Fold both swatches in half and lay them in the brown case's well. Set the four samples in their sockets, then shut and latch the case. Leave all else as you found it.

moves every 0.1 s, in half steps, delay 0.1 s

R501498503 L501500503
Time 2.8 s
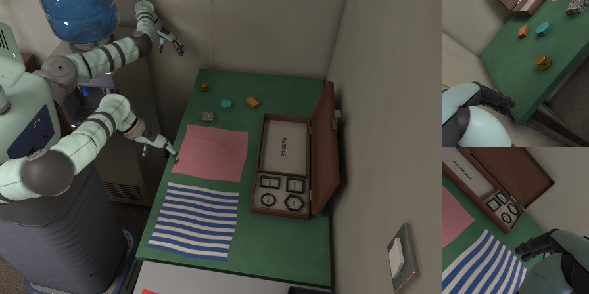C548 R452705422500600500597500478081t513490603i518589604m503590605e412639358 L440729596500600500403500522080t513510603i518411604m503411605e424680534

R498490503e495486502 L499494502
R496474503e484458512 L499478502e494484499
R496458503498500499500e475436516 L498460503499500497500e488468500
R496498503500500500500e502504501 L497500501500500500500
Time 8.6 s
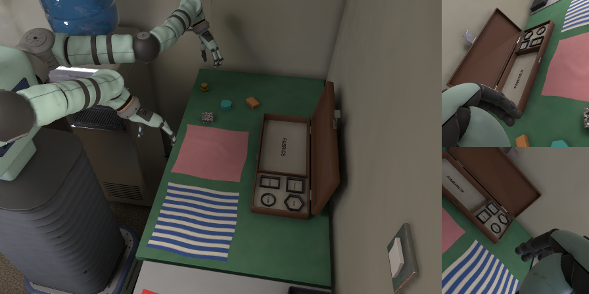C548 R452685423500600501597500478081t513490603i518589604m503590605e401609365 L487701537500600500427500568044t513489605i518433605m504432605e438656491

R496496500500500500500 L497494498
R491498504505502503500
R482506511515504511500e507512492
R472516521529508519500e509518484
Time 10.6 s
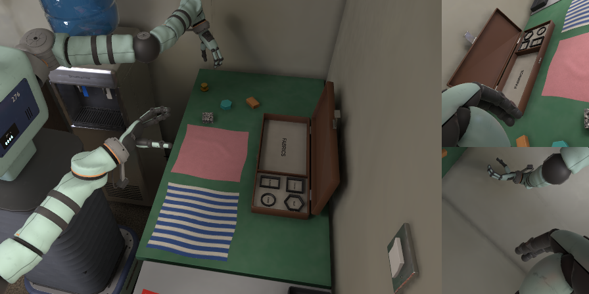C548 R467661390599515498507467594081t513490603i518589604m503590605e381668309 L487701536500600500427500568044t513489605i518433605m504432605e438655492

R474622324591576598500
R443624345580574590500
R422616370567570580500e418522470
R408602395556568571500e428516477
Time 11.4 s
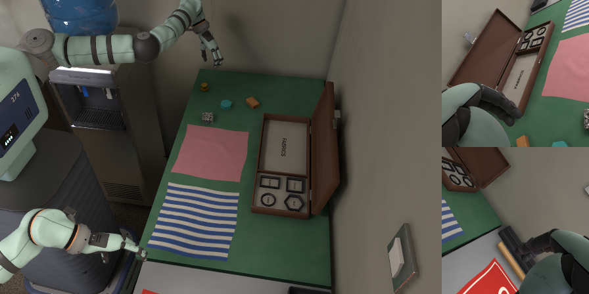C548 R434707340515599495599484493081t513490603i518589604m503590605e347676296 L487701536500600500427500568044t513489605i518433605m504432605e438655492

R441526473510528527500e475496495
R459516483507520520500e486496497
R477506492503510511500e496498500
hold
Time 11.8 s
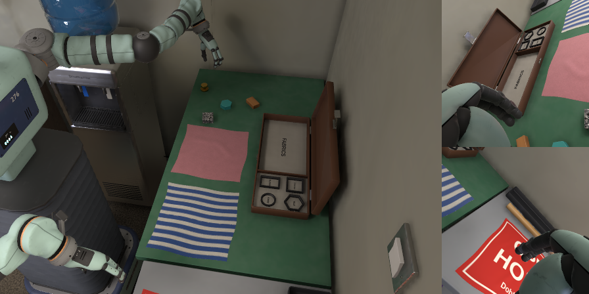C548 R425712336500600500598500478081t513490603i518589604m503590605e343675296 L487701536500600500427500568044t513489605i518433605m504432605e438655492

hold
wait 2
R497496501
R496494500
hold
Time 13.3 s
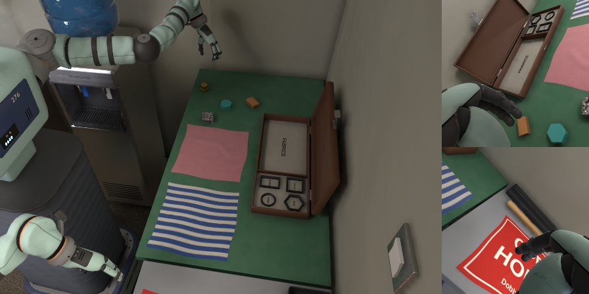C548 R424712336500600500598500478081t513490603i518589604m503590605e343674295 L484695545492599506415490552044t513489605i518433605m504432605e438658493

L480434546518450508500e495524509
L484422539523444504500e494528510
L491414527526442499500e493530508
L500406507526444492500e493532508
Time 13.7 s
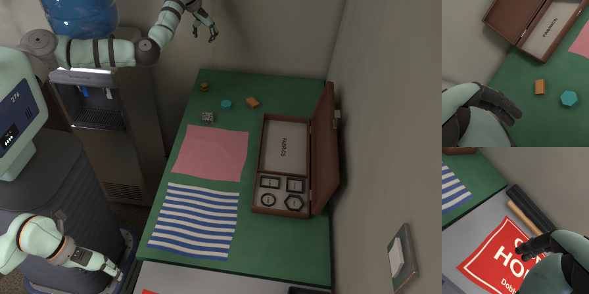C548 R424711336500600500598500478081t513490603i518589604m503590605e343674295 L480680555482597517403480512044t513489605i518433605m504432605e436664495

L509404484528446484500e492538509
L518408460529450477500e489542507
L530418432529456470500e487542506
L538436404527464465500e485546505
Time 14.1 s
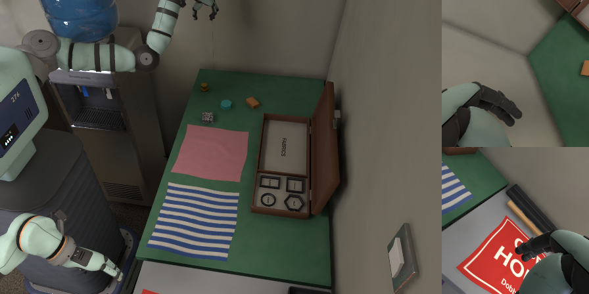C548 R424711336500600500598500478081t513490603i518589604m503590605e343674295 L484660550486594531405496469044t513489605i518433605m504432605e434672496

L543460380524476463500e484548504
L543488356519486463500e483548506
L539516336513498461500e480548507
L531540317503512463500e479544504
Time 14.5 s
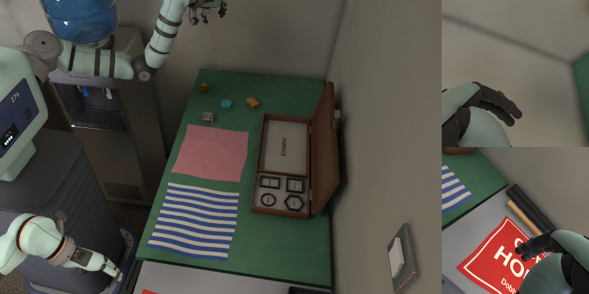C548 R424712336500600500598500478081t513490603i518589604m503590605e343674295 L494653521506588546415529456044t513489605i518433605m504432605e431683497

L516556299493528468500e482534503
L492568284483542477500e487526502
L464578277476552489500e493516500
L433588282473558503500e496508500
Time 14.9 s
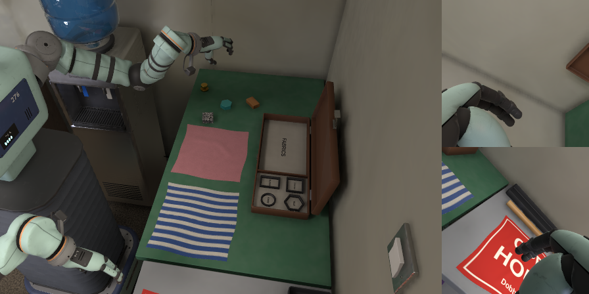C548 R424712336500600500598500478081t513490603i518589604m503590605e343674295 L497667475535586536415545474044t513489605i518433605m504432605e428689498

L403596307474558517500e497502501
L380604339476552530500e499500502
L371604378482542536500e501498503
L372596413487534539500e501498503
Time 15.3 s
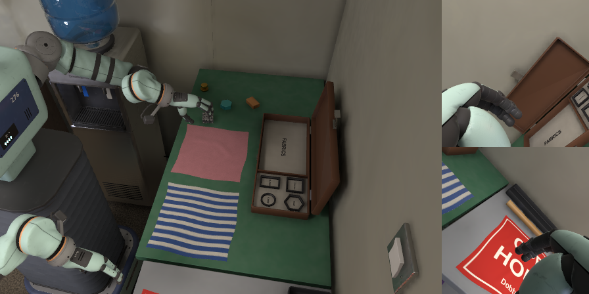C548 R424712336500600500598500478081t513490603i518589604m503590605e343674295 L474690434531595507405530503044t513489605i518433605m504432605e427689497

L380582443493526537500e501498503
L395566466497518533500e501498503
L418550483499514527500e501498503
L444532493498508520500e500500504
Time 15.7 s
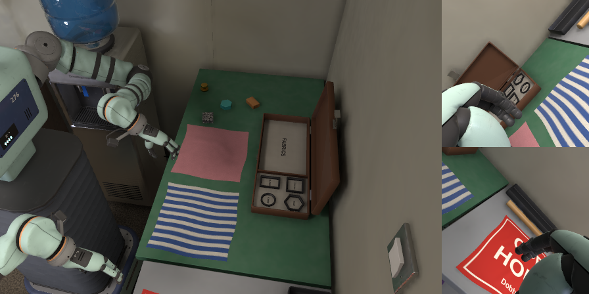C548 R424712336500600500598500478081t513490603i518589604m503590605e343674295 L449708422507600500402507519044t513489605i518433605m504432605e427689498

L469514498500504512500
hold
hold
hold
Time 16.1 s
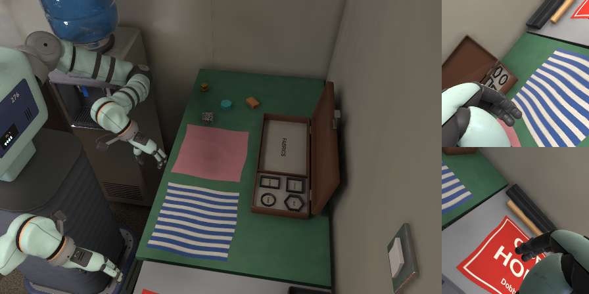C548 R424712336500600500598500478081t513490603i518589604m503590605e343674295 L443711421500600500402500522044t513489605i518433605m504432605e427689498

hold
hold
L500498504
hold
hold
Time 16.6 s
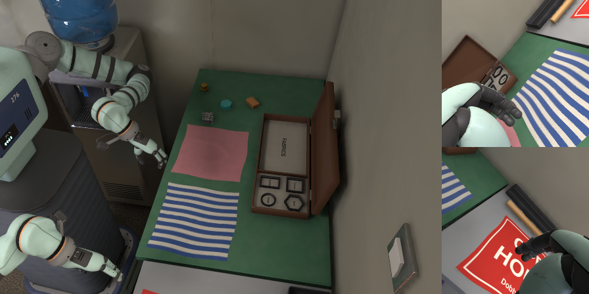C548 R424712336500600500598500478081t513490603i518589604m503590605e343674295 L444712422500600500402500522044t513489605i518433605m504432605e427690498

hold
B504503502
B513510505
B524519510
B534528514
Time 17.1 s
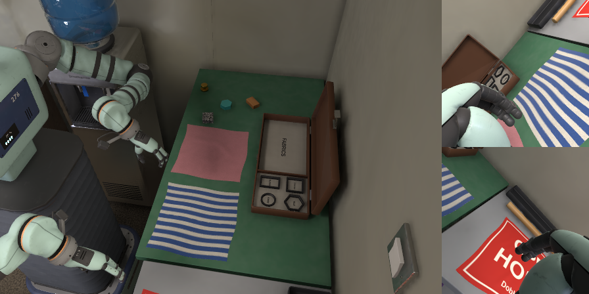C548 R428711338501600500598499479081t513490603i518589604m503590605e352675299 L447711424501600501402501521044t513489605i518433605m504432605e432690503

B540533516
B544536518
B544536518
B540533517
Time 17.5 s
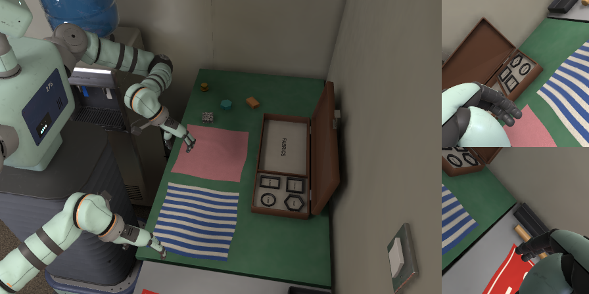C548 R456712356500600500599500484081t513490603i518589604m503590605e380675311 L470712442500600500401500516044t513489605i518433605m504432605e450690519

B533527514
B525520510
B514511506
B507505502
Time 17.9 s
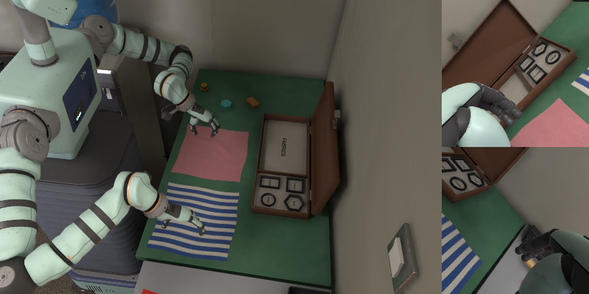C548 R474712368500600499599500488081t513490603i518589604m503590605e397674319 L485712455500600500401500512044t513489605i518433605m504432605e460689529

B513508500
B526515500
L513504507 B536521500
B539523500
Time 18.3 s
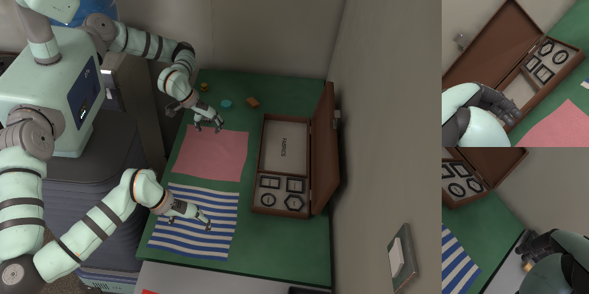C548 R480711370501600500599499488081t513490603i518589604m503590605e408675324 L490710457501600501401501512044t513489605i518433605m504432605e470690534

B535520500
B523513500
hold
hold
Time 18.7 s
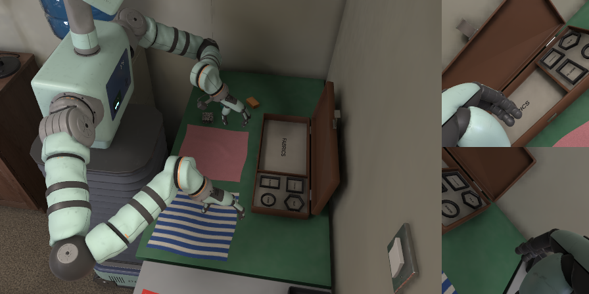C548 R499712379499600499599501488081t513490603i518589604m503590605e418674328 L509713466499600500401499512044t513489605i518433605m504432605e482689539

hold
hold
hold
hold
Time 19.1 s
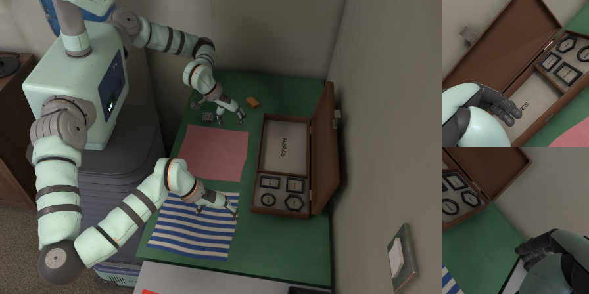C548 R494711376500600500599500488081t513490603i518589604m503590605e419675328 L505711464501600501401500512044t513489605i518433605m504432605e481690539

hold
hold
hold
hold
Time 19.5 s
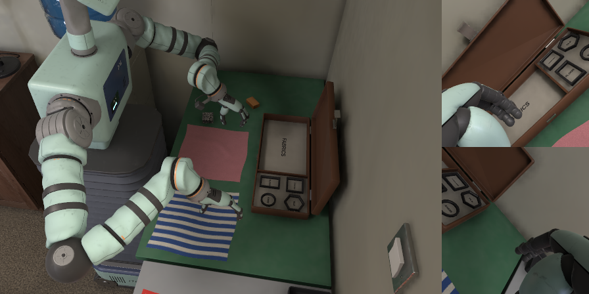C548 R495712377500600500599500488081t513490603i518589604m503590605e418674328 L506712464500600500401500512044t513489605i518433605m504432605e481689539

E496502
E476509
E445520
E416531
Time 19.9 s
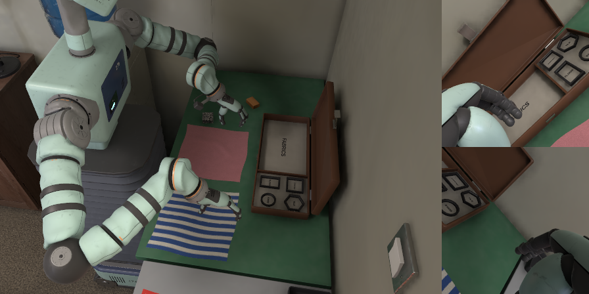C548 R496712377500600500599500488081t513490603i518589604m503590605e419674328 L506712464500600500401500512044t513489605i518433605m504432605e481690539

E400537
E404536
E429527
hold
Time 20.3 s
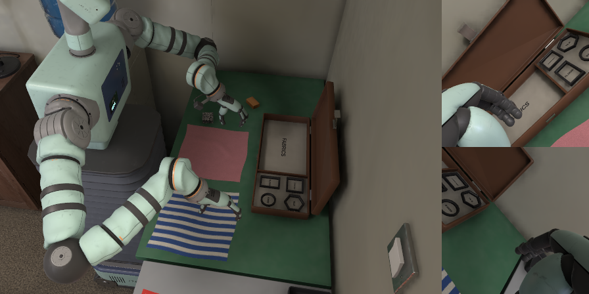C548 R495712377500600500599500488081t513490603i518589604m503590605e419674328 L506711464500600500401500512044t513489605i518433605m504432605e481690539

hold
hold
hold
hold
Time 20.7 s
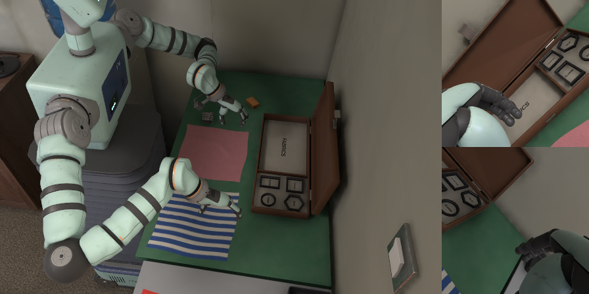C548 R495712377500600500599500488081t513490603i518589604m503590605e419674328 L506712464500600500401500512044t513489605i518433605m504432605e481690539

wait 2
R500512500t500505501i500495501m500494500 L499510484
R500528500500502500500t500511501i500489501m500489500 L499526464500502500500
R500544498t500511501i500488501m500488500 L498542444
R502556494500502498500t500512500i500489500m500488500 L501554430500504498500
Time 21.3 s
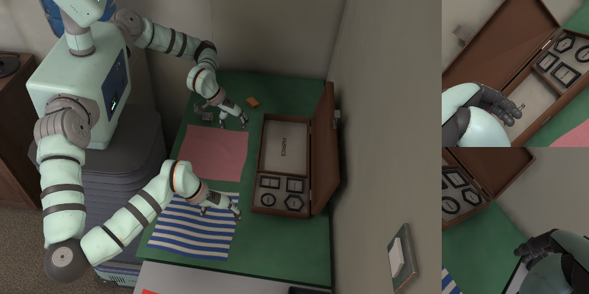C548 R496716377500600500599500487072t513497605i518581606m503582605e418678329 L506716458500600501401500513044t513489605i518433605m504432605e481693532

R504560494500504498500t500511500i500489500m500488500 L501558424498504498500
R504560496t500505500i500498500m500498500 L499560422
R502560496500502500500t501520498i500488499m500493499 L499562424498504500500
R502562496500504500500t500504500i500497500m500497500 L499562426
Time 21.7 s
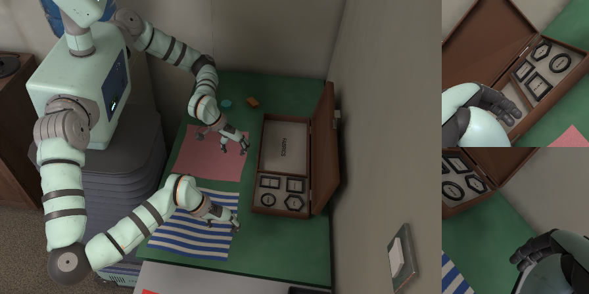C548 R497731375500600500599500485051t513508605i518571606m503572605e415687332 L507730441500600501401500515044t513489605i518433605m504432605e480698517

R502560496t501514498i500490499m500493499 L499560434498504498500
R502556496498502498500t499494500i500502500m500499500 L500556444e494500449
R502542498498502498500 L501544458
R500528500500502500500 L500532472498502500500
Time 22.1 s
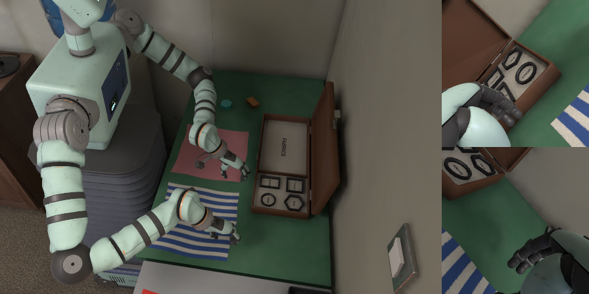C548 R498744374501600500599499483037t513516604i518564605m504566605e413694335 L507743427501600501401500517044t513489605i518433605m504432605e478699505

R500512500i500502500 L499516488
L498502498
hold
hold
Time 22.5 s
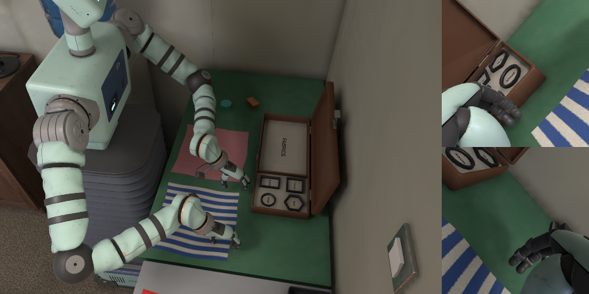C548 R498747374500600500598500482044t512511604i518567605m503567605e413695336 L507747424500600500402500518044t513489605i518433605m504432605e477699503

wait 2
R500494502
hold
R500496504
hold
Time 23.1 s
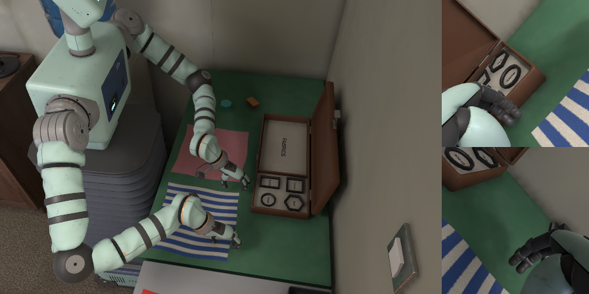C548 R498747374500600500598500482044t512511604i518567605m503567605e414695336 L507747424500600500402500518044t513489605i518433605m504432605e477699503

hold
R491508489 L491506487
R484518477500502498500 L484518475
R484520477 L484520475500502498500
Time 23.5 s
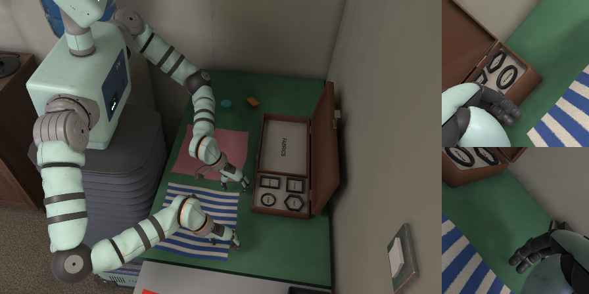C548 R497749371501600500598499482044t512511604i518567605m503567605e411694335 L506749421500600500402500518044t513489605i518433605m504432605e476700500

R485518485 L487518481
R492516493498500500500 L493518491
R498514500 L498514500
R498508502 L500506502
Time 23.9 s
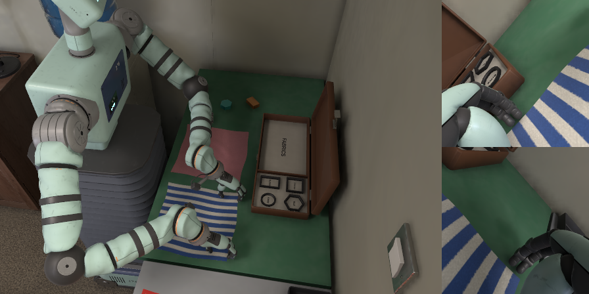C548 R495754369501600500598499482044t512511604i518567605m503567605e409695336 L504753418501600500402501519044t513489604i518433605m504432605e474700497

hold
hold
R500502502t501499501
Rt501503501i500497500m500498500 Lt500497500i500503500m500503500
Rt501505500i500495500m500495500 Lt500495500i500505500m500505500
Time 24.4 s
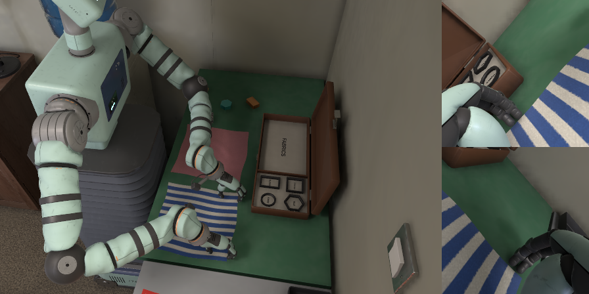C548 R495754369501600500598499481044t512511604i518567605m503567605e409695336 L504753418501600500402501519044t512489604i518433605m504432605e474700497

Rt501505500i500495500
Rt501505500i500495500m500496500 Li500505500m500505500
Ri500495500m500496500 Lt501495500i500505500m500505500
Rt501505500i500495500m500496500 Li500505500m500505500
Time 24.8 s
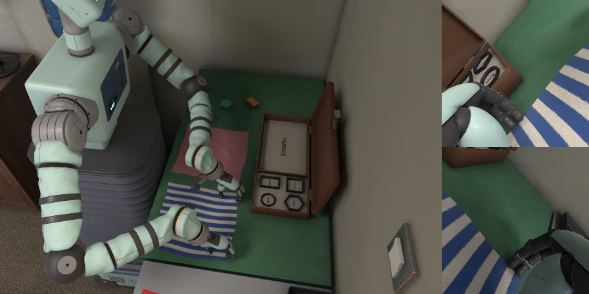C548 R495754369501600500598499482037t512513604i518561605m504562605e409695336 L504753418501600500402501519037t512488604i518439605m504438605e474700497

Rt501500500i500495500m500496500 Lt501500500i500505500m500505500
Ri500495500m500496500 Li500505500m500505500
Ri500495500m500496500 Li500505500m500505500
Ri500495500m500496500 Li500505500m500505500
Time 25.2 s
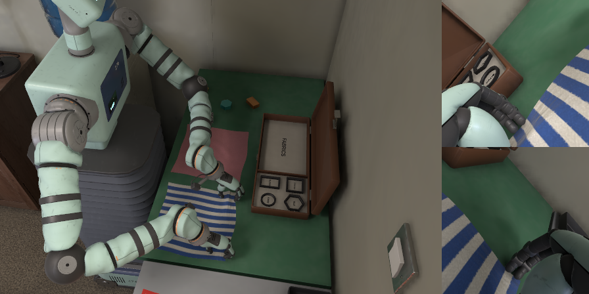C548 R495754369501600500598499482032t512512604i518556605m504557605e409695336 L504753418501600500402501519032t512489604i518444605m504444605e474700497

Ri500494500m500496500 Li500505500m500505500
Ri500493499m500496500 Li500506500m500505500
Ri500498499m500496500 L498504504i500507499m500505500
Rm500496500 Li500502499m500505500
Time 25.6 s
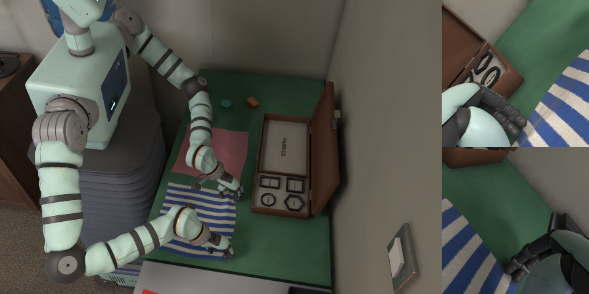C548 R495754369501600500598498481030t512511604i518553606m504552605e409695336 L504753418501600500402501519028t513489604i518447606m504450605e474700497

Rm500496500 Lm500505500
R498502502m500496500 Lm500505500
Rm500496500 Lt500493500i500504499m500502499
Rm500495500 Lt501482497i499510497m500505497
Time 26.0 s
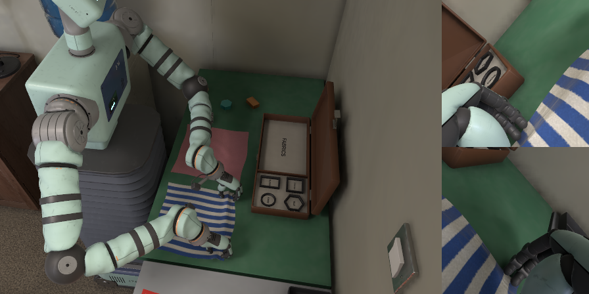C548 R495754369501600500598499481026t512512604i518552605m504548605e409695336 L504753418502600500402502519025t513489604i518449605m504453606e474700497

Rm500495500 Lt502472493i499516494m500509495
Rm500495500 Lt503470492i499515494m500509496
Rt501513498i500495498m500497498 Lt502477492i499511495m501507497
Rt502524495i499488496m500494496 Lt502483494i499509496m501506498
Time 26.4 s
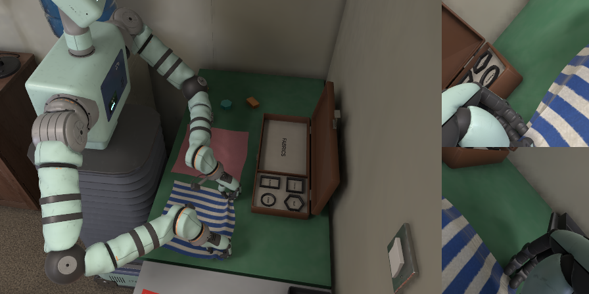C548 R495753369501600499598498482024t512512604i518552605m503545606e409695336 L504754418501600500402501519000t513472602i517461601m503460602e474701497

R496500502t503531492i499484494m501491495 L500498502t502482493i499510496m501507498
R500488502i499487495 L500488502m500508497
R500474502i500491497m500494498 L500476502t502480493i498512496m500509497
R500464502t499493504i501505504m499502504 L500466504t502479492i499513495e510490503
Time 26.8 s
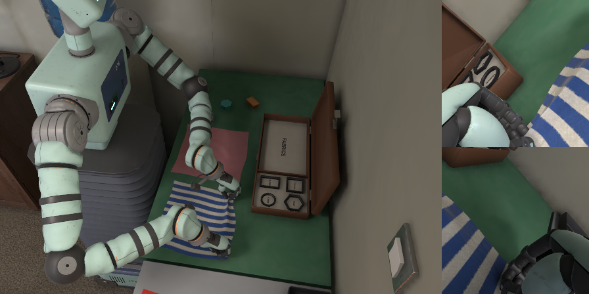C548 R495752369501600500598499482000t514534601i517542602m504538602e409694335 L504752418501600500402501519000t513473603i516461603m505462603e474700497

R498468504t499496503i500503503m499501503 L498468504t502478492i499514494m500508497e510488503
R498482504t499498503i499501502m500504502 L496482502t502475490i498515492
Rt499503501i499497500
Ri500497500 Lt502474489i498515492m501507496
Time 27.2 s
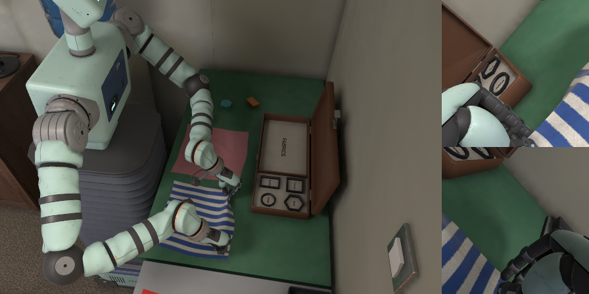C548 R495748369501600500598499481000t513530604i518544605m503540605e409693334 L504748418501600500402501519000t514474604i517463604m504464604e476699498

Rt500505500
R498490502 L498490502t502473489
R498482502t501512496i499492497m500497499 L498482502i498515491
R498478502t502520491i498486494m501494497 L498478502
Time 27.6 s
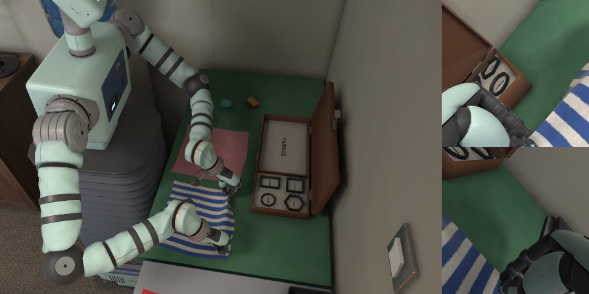C548 R495747369501600500598499482000t513534605i518543606m503541605e409692334 L504747418501600500402501519000t513474604i517463604m503464604e476699498

R498480502t501511496i499492497m500497499 L498478502
R498486502t501502499i499498499m500501500 L500486502
R498492502t501500499i499499499
Rt501502499i500498499 L498496502
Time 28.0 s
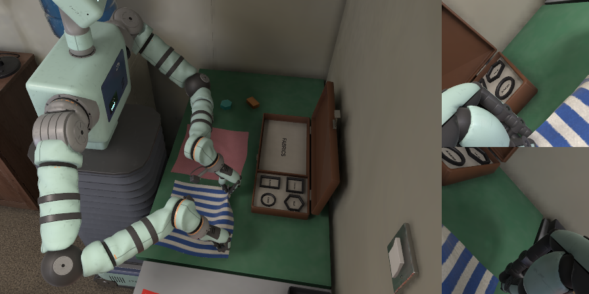C548 R495744369501600500598499482000t512535604i518542605m503541605e409690333 L504744418501600500402501519000t514474604i517462604m503464604e476698498

Rm500499500
hold
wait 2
R496498502
hold
